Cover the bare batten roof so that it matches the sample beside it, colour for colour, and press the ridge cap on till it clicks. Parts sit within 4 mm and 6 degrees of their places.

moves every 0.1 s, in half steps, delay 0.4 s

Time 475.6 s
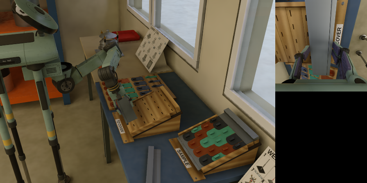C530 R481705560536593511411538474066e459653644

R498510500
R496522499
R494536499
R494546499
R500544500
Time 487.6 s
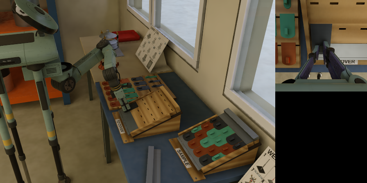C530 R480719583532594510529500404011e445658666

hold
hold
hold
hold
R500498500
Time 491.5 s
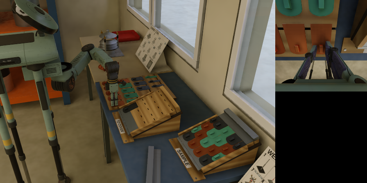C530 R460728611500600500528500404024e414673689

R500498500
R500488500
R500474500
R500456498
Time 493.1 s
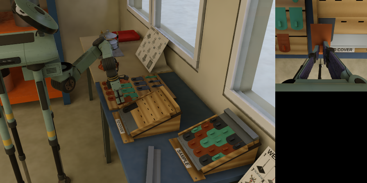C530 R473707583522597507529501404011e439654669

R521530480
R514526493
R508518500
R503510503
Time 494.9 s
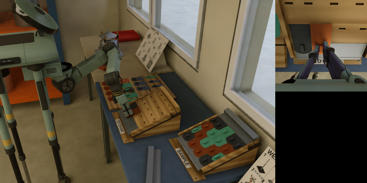C530 R484719568533594509529499404011e456658653

R500500500500500500515
hold
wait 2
R500498500
R496488501
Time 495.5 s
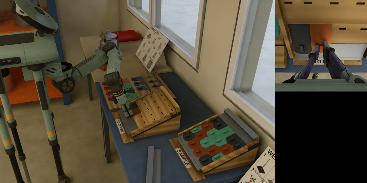C530 R484719569533594509529499404012e456658653

R489476504
R476474525500500502500
R465478551499500506500
R458486576497500512500
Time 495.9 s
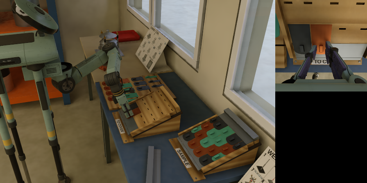C530 R484719569533594509529499404026e455657653

R454494590496500516500e431534586
R453500596495500519500e422546587
R452504600495500521500e413550582
R452508600495500519500e403544574
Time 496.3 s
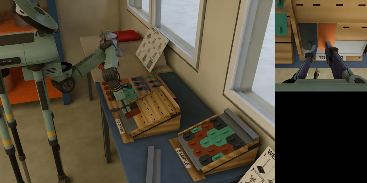C530 R480714574531595509529499404026e450656659

R455510598495500519500e387518562
R457512595495500519500e388514550
R458516591495500519500e390510538
R462518582496500516500e397502527
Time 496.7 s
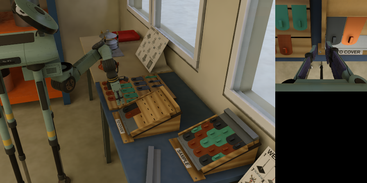C530 R470713595519598505529499404026e433665678

R467518572500500510500e416508517
R475522556501500506500
R482524541
R491522522
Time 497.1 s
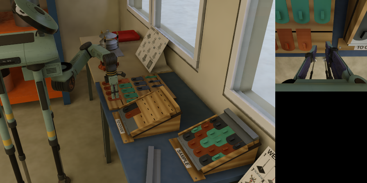C530 R459716618504600500528499404026e403670691

R496518507
R500512500
hold
hold
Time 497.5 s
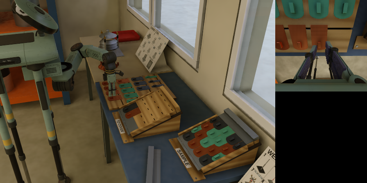C530 R454721629500600500528500404026e392675694

hold
R500506500
R500512498
R500516498
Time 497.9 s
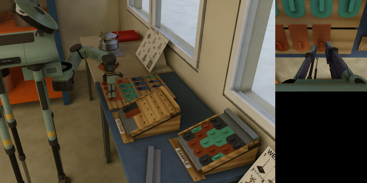C530 R454723629500600500528500404026e392675694

R500518498
R500516500
R500512500
hold
hold
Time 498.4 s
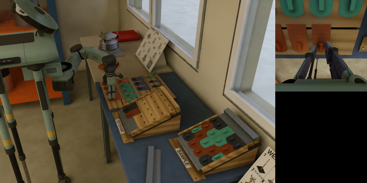C530 R454726629500600500528500404026e393677694

hold
R500500500500500500474
hold
hold
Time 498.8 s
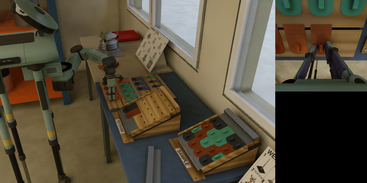C530 R454728629500600500528500404026e392677694

hold
hold
hold
hold
hold
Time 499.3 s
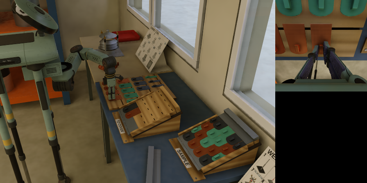C530 R454728629500600500528500404012e392677694

R500492500
R500480500
R501462496
R505444489
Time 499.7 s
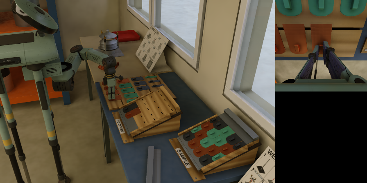C530 R454728629500600500528500404011e392677694

R514438466
R525448436501500496500
R535460414502500490500
R536470406503500486500
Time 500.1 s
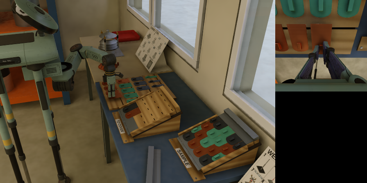C530 R455720628500600500528500404011e394673693

R539478404503500486500e593448452
R539484402504500484500e597458445
R542488399504500484500e611482440
R542492401504500484500e606488434
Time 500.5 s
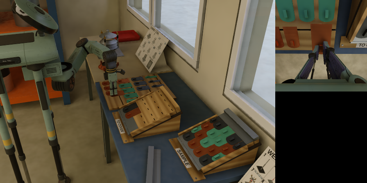C530 R460711614505600502529501404011e406663689

R541496403504500484500e604498426
R542496401504502482500e593492419
R544502401504502482500e588500412
R543506405504500484500e582510410
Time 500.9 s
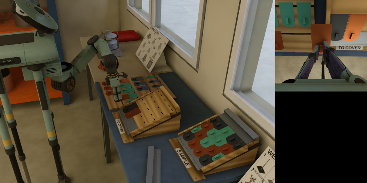C530 R469708592515599506529501404011e429654676

R540510415501500486500e565508416
R538514427500500490500
R532520444
R526526461
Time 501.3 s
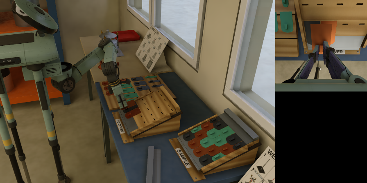C530 R479708568528596509528501404011e454653652

R520526478
R514524493
R508516500500500498500
hold
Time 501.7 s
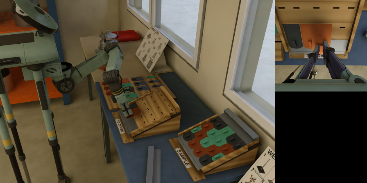C530 R485712555532594510529501404011e462654639

hold
hold
hold
hold
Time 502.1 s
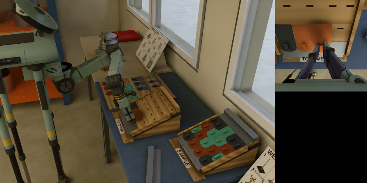C530 R487715554532594510529500404011e463655638

R502506500
R504510501500500502500
R504512501
R503514503
R503514503
R504510501
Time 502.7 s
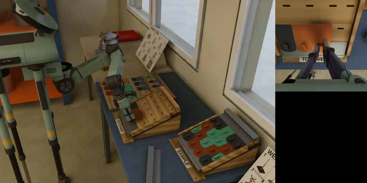C530 R488716554532594510529500404011e463656638

hold
hold
R500500500
hold
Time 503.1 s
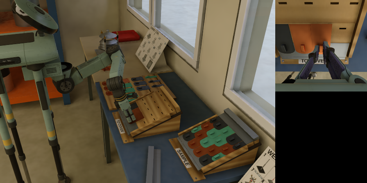C530 R489719554532594510529500404011e463657639

R500502500500500500515
hold
R500500500
hold
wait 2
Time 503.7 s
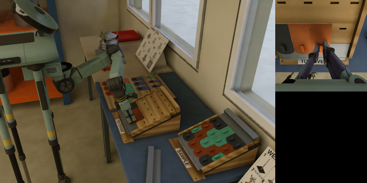C530 R489719554532594510529500404013e463657639

R500498500
R496486499
R491472502
R489458520
R492450545500500502500
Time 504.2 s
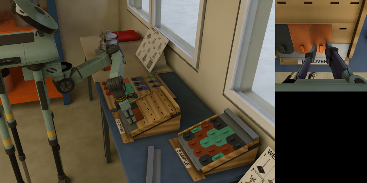C530 R489719554532594510529500404026e463657639

R497456575499500506500
R504466596498500508500e451514587
R510478605498500510500
R512486608498500510500
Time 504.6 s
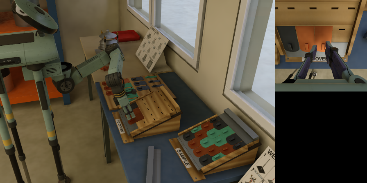C530 R487712557532594510528500404026e462655640

R514492606498500510500
R514496608497500512500
R516498606497500512500
R516502608498498510500
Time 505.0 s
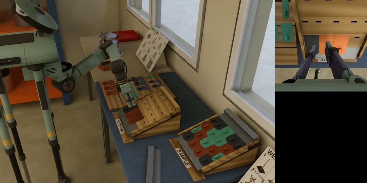C530 R489705581525596507528500404026e448658663

R516504608498498510500e437504543
R518506609500500510500e440498535
R516508606500500510500
R518514609497500512500
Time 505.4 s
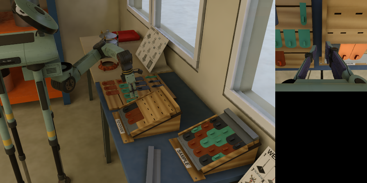C530 R492704602518598505528499404026e438663674

R518518607497500512500e459496517
R517520603498500510500e462486512
R517522603498500508500e477506511
R516528598498500508500
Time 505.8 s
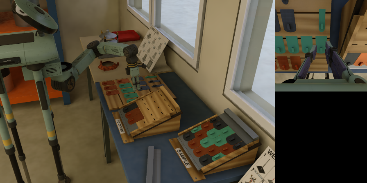C530 R496706625510599503528500404026e426665682

R513534583501500506500
R513536569
R511540552
R507538530500500500500
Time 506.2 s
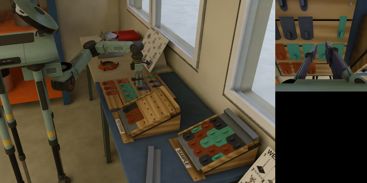C530 R500711648502600500528499404026e418666686

R503532515
R501524504
R500514500
hold
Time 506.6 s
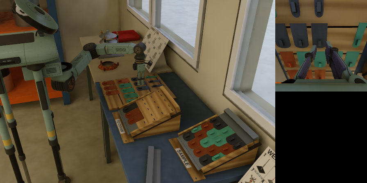C530 R502719662500600500528500404026e417671688

hold
R500504498502498500500
R500512498
R500518498
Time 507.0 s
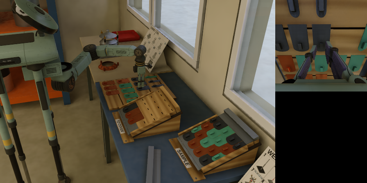C530 R503723663500600500528500404026e416674688

R500518500
R500514500
R500512500
hold
hold
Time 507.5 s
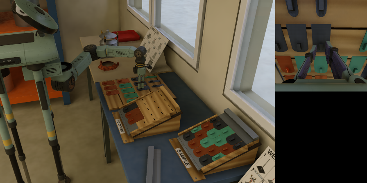C530 R503726663500600500529501404026e417675688

hold
R500500500500500500474
hold
hold
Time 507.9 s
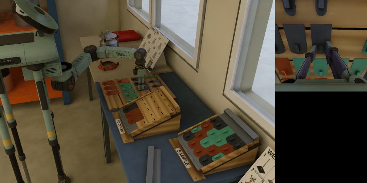C530 R503728663500600500529501404026e417676689

hold
hold
hold
hold
hold
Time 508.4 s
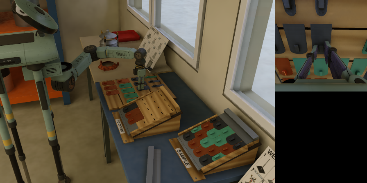C530 R503728663500600500529501404016e417676689

R500492500
R500478500
R499458496
R498438489
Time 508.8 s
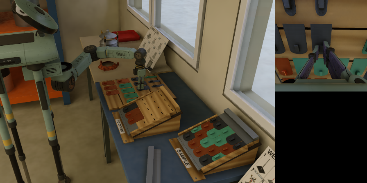C530 R503728663500600500529500404011e417676689

R497430470
R491432440500500498500
R489444415501500496500
R487456405501500494500
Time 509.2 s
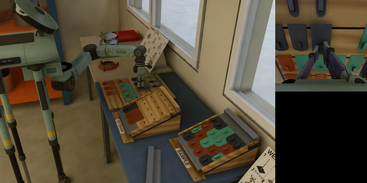C530 R503721662500600500529500404011e417673688

R486464400502500492500e518478486
R485472396502500492500
R486476394502500490500
R488480394502500490500
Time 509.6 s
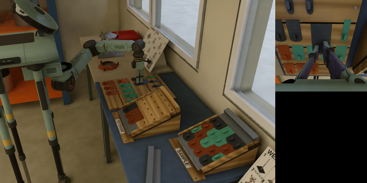C530 R500707645503600502529501404011e419663685

R486484392500502490500
R487488396500502492500
R488490392502500492500
R488492392502500490500e559490456
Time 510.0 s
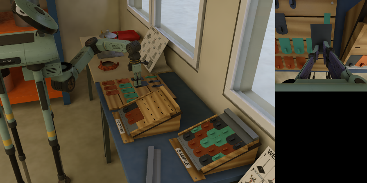C530 R497701622511599504529501404011e425657680

R488494392502500490500e568508454
R488498392500500490500e565494443
R490502395502500490500e564494437
R490502395502500490500e570506428
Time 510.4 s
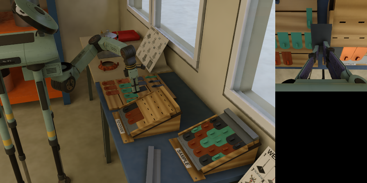C530 R494699599517598506529501404011e435652671

R492508395502500492500e561498422
R492512393502502490500e553484414
R494514394502502490500e556500410
R495520398500500492500e556520410
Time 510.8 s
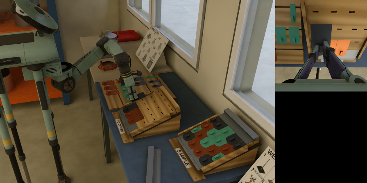C530 R491699576525597508529500404011e450652657

R499530409499500494500e544518416
R502536422e532512425
R505538442501502496500e523512446
R510542465e517520469
